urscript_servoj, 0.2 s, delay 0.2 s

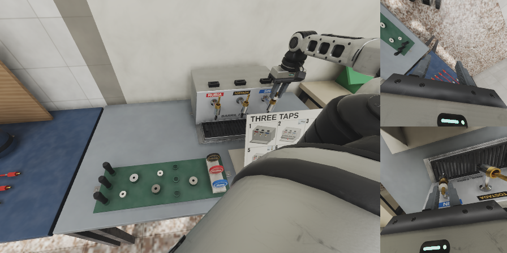R joints 88 99 -99 68 94 -80 4, 256 -684 964, 0 0 -100, 57 82 0, 22. L joints 116 78 -88 121 110 -110 46, 320 329 1159, 1 0 -100, 0 100 0, 61. Torso joints 470. Base. Head -42 47. Camera 100 -53 1342, 51 -45 -73, -66 -75 0
servoj([1.5316, 1.7239, -1.7239, 1.1858, 1.6466, -1.3944, 0.0618]) # right
rq_move(204) # right
servoj([2.0328, 1.3681, -1.5373, 2.1108, 1.9123, -1.9273, 0.8033]) # left
rq_move(114) # left
set_torso([0.470])
set_base([0.000, 0.000, 0.0000])
set_head([-0.7261, 0.8215])

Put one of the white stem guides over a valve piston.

servoj([1.5059, 1.7139, -1.7418, 1.1756, 1.6690, -1.3559, -0.1744]) # right
rq_move(255) # right
set_base([0.000, 0.000, 0.0002])
set_head([-0.7234, 0.8213])
